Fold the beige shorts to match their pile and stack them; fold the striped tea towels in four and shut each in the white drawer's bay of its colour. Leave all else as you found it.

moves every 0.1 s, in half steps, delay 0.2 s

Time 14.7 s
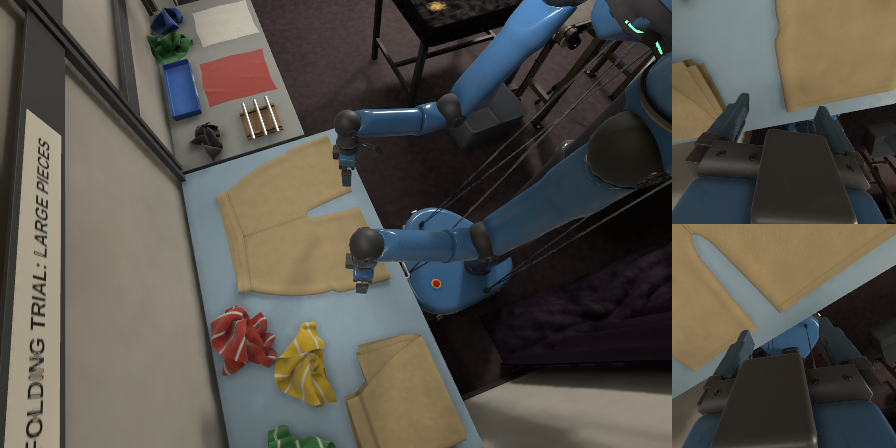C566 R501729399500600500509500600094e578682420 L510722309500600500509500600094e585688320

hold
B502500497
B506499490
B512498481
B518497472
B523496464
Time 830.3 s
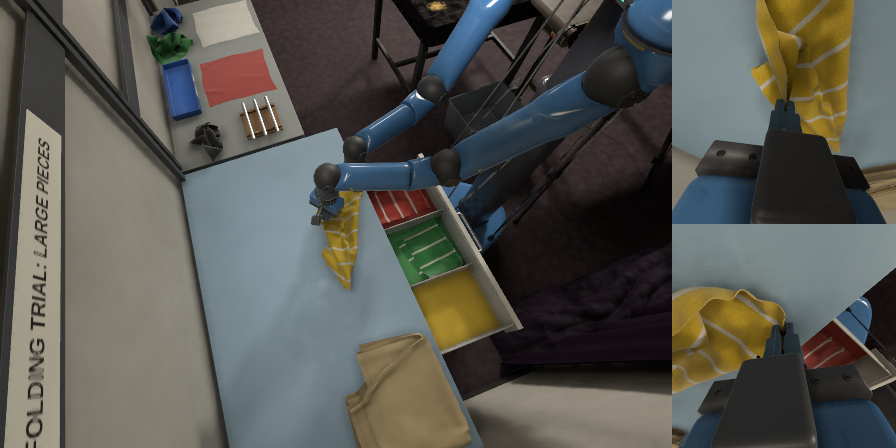C566 R507756399500600500534500594004e569690449 L483736361492600498586506450002e567679369

hold
R504500503500498500500 L500498500
R505502504500496500500 L500496500
R502496504499492503500 L500494500501498502500
R499490503500488504500 L500492500500496504500
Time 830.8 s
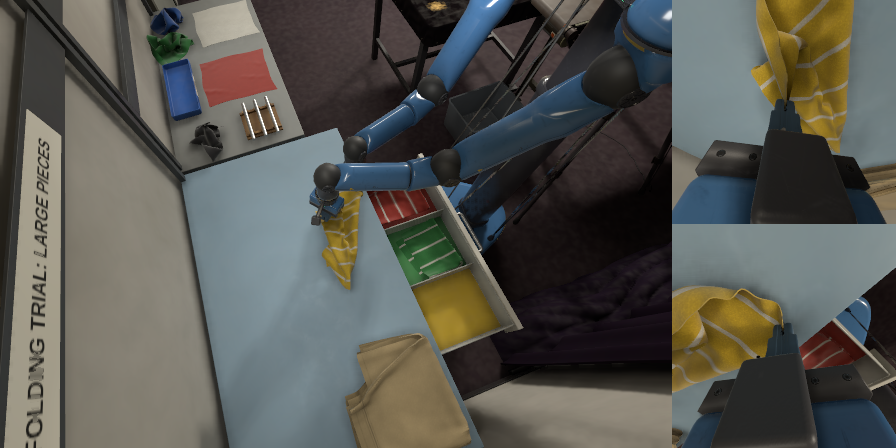C566 R507756400500600500532500595003e569690449 L483736361492600498586506450002e567679369

R497484504498484505500 L503490501500494504500
R497478506497482506500 L502486504500494504500
R496476509497478506500 L502482504501494506500
R495472507498474508500 L502480504501492506500
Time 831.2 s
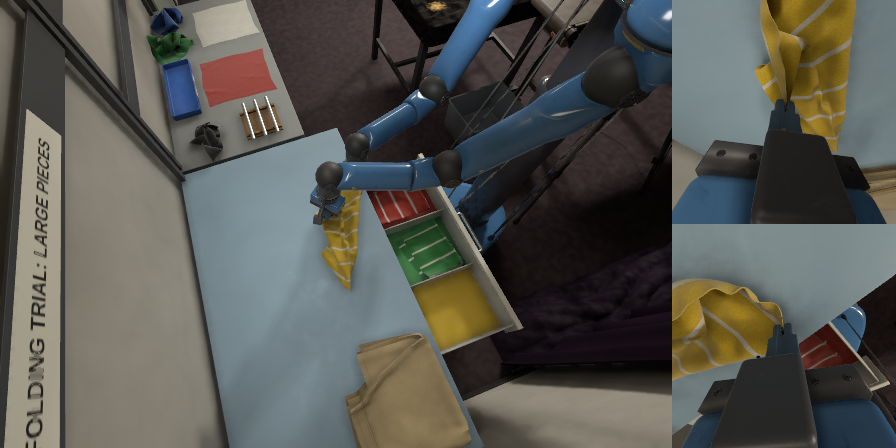C566 R507754401496600498523502597003e571692450 L483734361489599498588508453002e569681369

R494468510498472508500 L502480504501492506500
R493466513498470508500 L503476505501492506500
R494464515498470508500 L503474505502490508500
R494464515497468511500 L504472507502490508500
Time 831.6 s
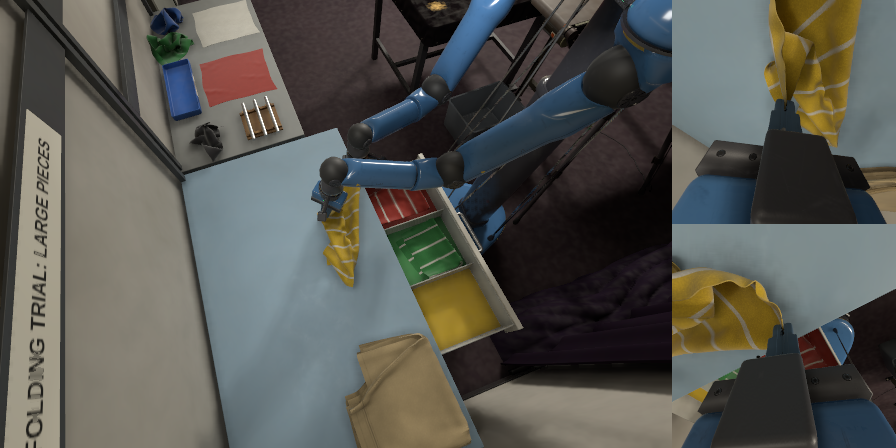C566 R505747403491599495502506600003e574694453 L483730362484599498590513458002e571683369

R492460515498468513500 L504470507502490508500
R493458517498468513500 L502470508501490511500
R493460520499468512500 L505470509501490511500
R491458521500468513500 L506468511501490511500
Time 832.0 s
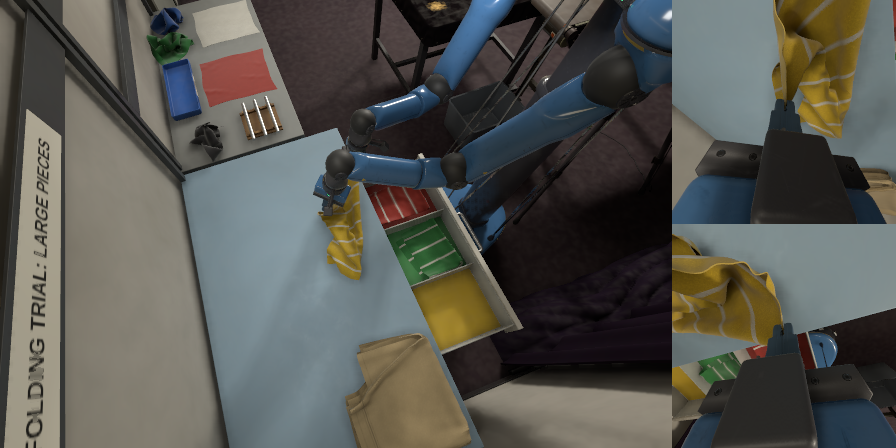C566 R504738406485598490477507597003e577696457 L484723363478598497592520465002e574685370

R490456524500470516500 L507466512501488511500
R491456525500470516500 L507466512501488511500
R490456528502470517500 L506464515501490511500
R488456532503470519500 L507464517500488513500
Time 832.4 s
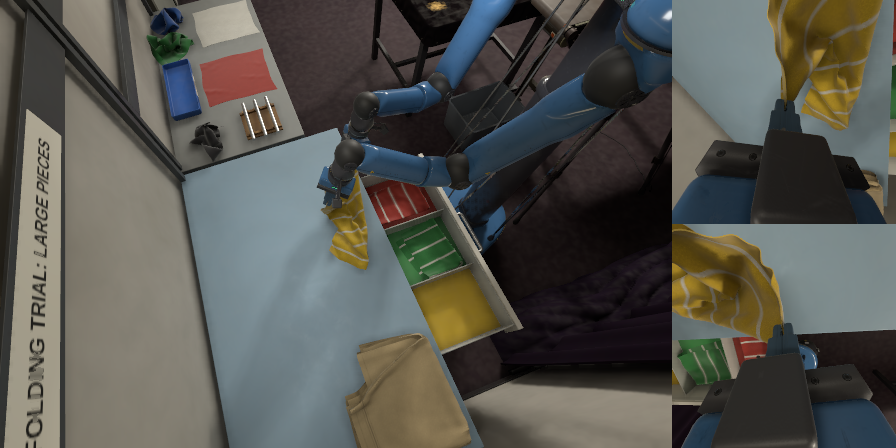C566 R502729411477596484454504589003e579698461 L485716366470595496592528473002e577688371

R488454532503470519500 L510462518500488513500
R489452533503472519500 L510460519502488512500
R490452535504472520500 L511460521503488514500
R490450535505472522500 L511458521501488515500
